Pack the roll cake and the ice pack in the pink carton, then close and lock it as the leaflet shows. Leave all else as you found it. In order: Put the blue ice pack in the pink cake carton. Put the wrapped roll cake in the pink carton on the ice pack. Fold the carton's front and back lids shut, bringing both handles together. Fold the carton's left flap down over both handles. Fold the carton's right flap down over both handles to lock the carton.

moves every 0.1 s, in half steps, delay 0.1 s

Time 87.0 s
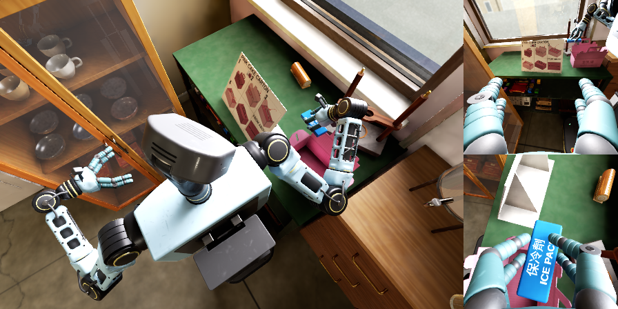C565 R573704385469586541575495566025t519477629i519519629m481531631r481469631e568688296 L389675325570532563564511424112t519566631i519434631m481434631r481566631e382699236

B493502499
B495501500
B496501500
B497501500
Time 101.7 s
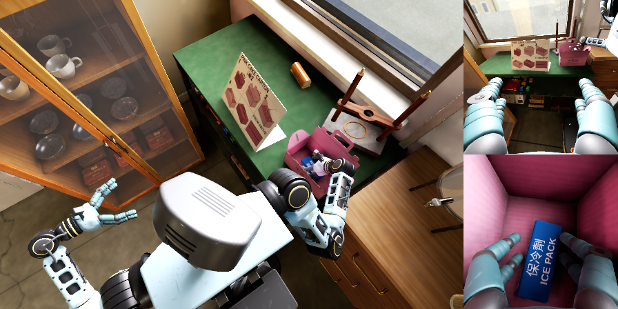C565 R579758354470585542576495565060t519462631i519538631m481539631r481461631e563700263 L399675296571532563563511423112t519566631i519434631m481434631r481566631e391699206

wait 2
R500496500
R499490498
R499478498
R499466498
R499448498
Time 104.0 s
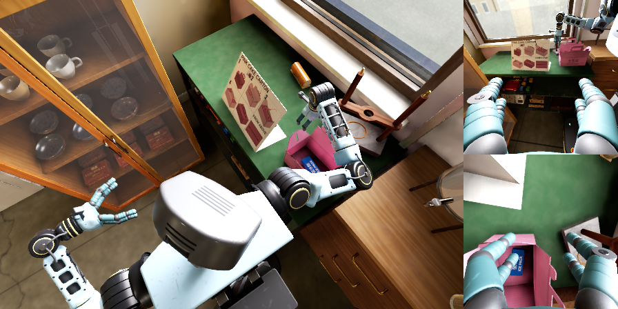C565 R575716398506599511581488558075t519454631i519546631m481545631r481455631e587673322 L399675296571532563563511424112t519566631i519434631m481434631r481566631e391699206

R527502559484506501500
R516502538491502501500
R515502526494502502500e482454541
R521502524494504502500e475480538
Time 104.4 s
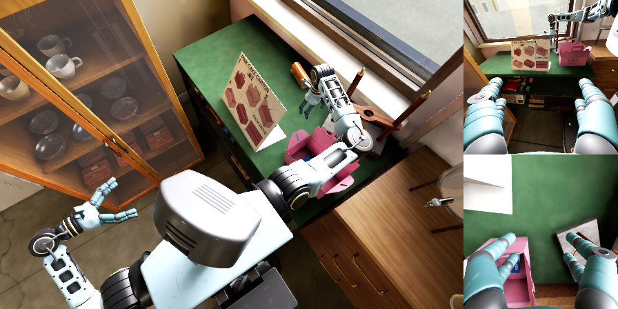C565 R579717408506600499583496556075t519454631i519546631m481545631r481455631e585661332 L399675296571532563563511423112t519566631i519434631m481434631r481566631e391699205

R522500529494502499500e465510541
R517500532494500499500e455526545
R507498529493498497500e453524541
R498498516e467518530
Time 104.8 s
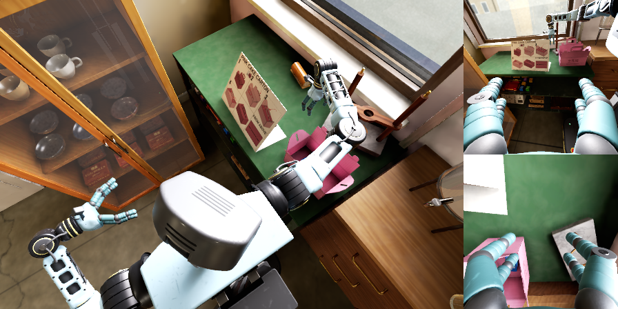C565 R583718414505600494584499555075t519454631i519546631m481545631r481455631e577662341 L399675296571532563563511423112t519566631i519434631m481434631r481566631e391699206

hold
R496498498
hold
hold
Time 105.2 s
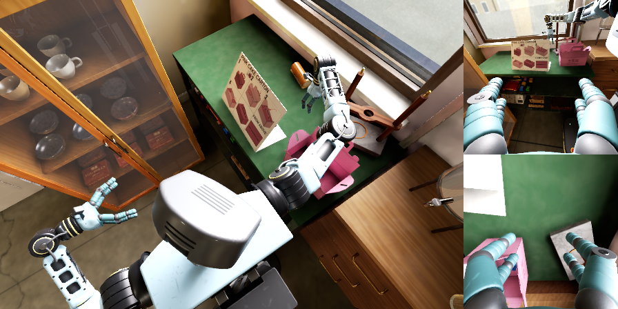C565 R583718416506600493583499555075t519454631i519546631m481545631r481455631e575663343 L399675296571532563563511423112t519566631i519434631m481434631r481566631e391699205

hold
hold
R498498497
hold
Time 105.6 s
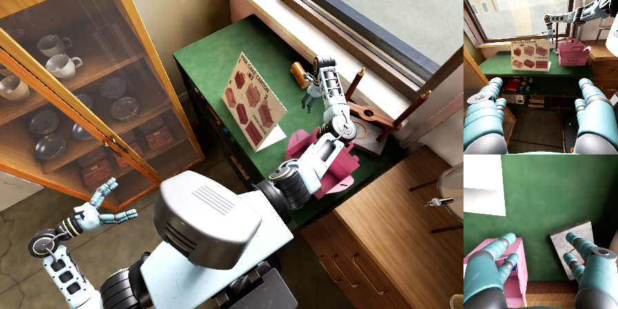C565 R583718416507600493583498555075t519454631i519546631m481545631r481455631e575663343 L399675296571532563563511423112t519566631i519434631m481434631r481566631e391699205

hold
hold
R499498496 B501500500
B505499500
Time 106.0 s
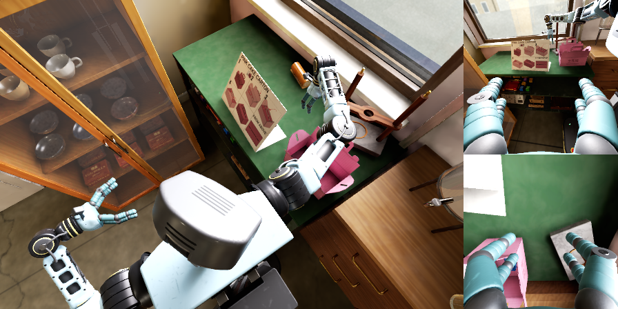C565 R582718415506600493583498555075t519454631i519546631m481545631r481455631e575663343 L399675296571532563563511423112t519566631i519434631m481434631r481566631e391699206

B512498500
B521498500
B528497500
B535496500
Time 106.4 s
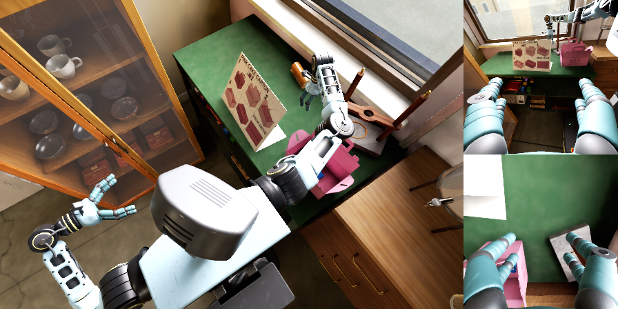C565 R579717422506600493583498555075t519454631i519546631m481545631r481455631e572663350 L396674302571532563563511423112t519566631i519434631m481434631r481566631e388699213

B541495500
B546495500
B550494499
B554493499
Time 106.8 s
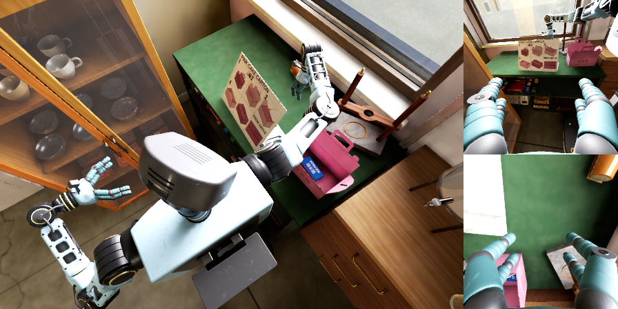C565 R571718440506600493583498555075t519454631i519546631m481545631r481455631e564663367 L387675321571532563563511423112t519566631i519434631m481434631r481566631e379699230

B558493500
B560493500
B561493500
B561493500
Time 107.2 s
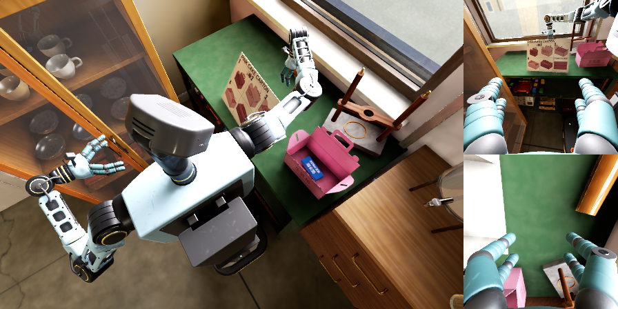C565 R560718463507600493583498555075t519454631i519546631m481545631r481455631e553663391 L376675344571532563563511423112t519566631i519434631m481434631r481566631e369699254

B561493500
B559493499
B556493499
B552493500
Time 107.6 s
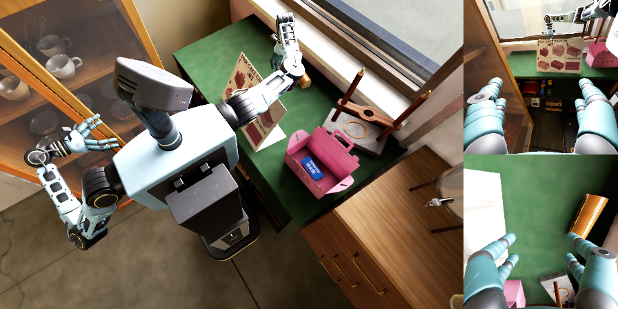C565 R549718487507600493584498555075t519454631i519546631m481545631r481455631e542663413 L365675368571532563563511423112t519566631i519434631m481434631r481566631e358699277

B548494500
B544495500
B538496500
B531496500
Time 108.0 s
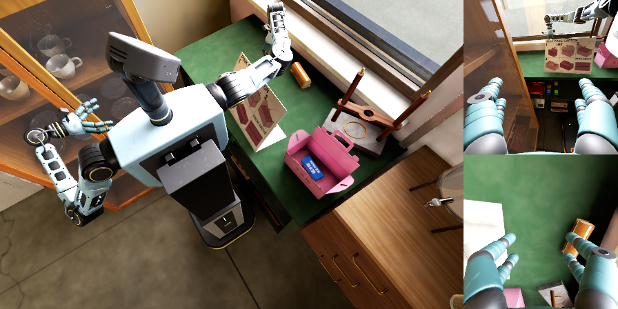C565 R541718504507600493584499555075t519454631i519546631m481545631r481455631e534663431 L357675385571532563563511423112t519566631i519434631m481434631r481566631e350699294

B524497500
B517498500
B509499500
hold
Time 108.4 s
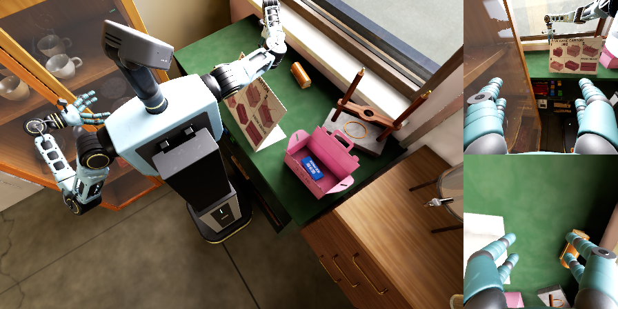C565 R538718511507600493584499555075t519454631i519546631m481545631r481455631e531663438 L354675392571532563563511423112t519566631i519434631m481434631r481566631e346699301

hold
hold
hold
hold
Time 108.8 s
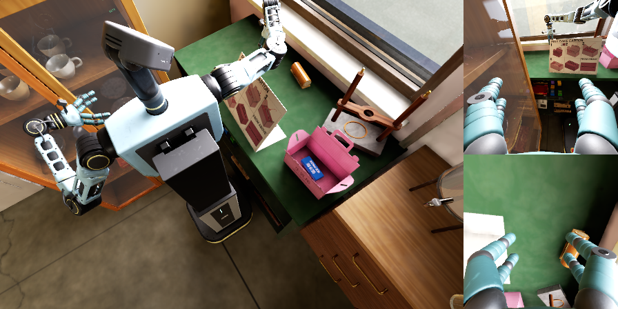C565 R538718510506600493584498555075t519454631i519546631m481545631r481455631e531663438 L354674391571532563563511423112t519566631i519434631m481434631r481566631e346699301

hold
hold
hold
R510504493
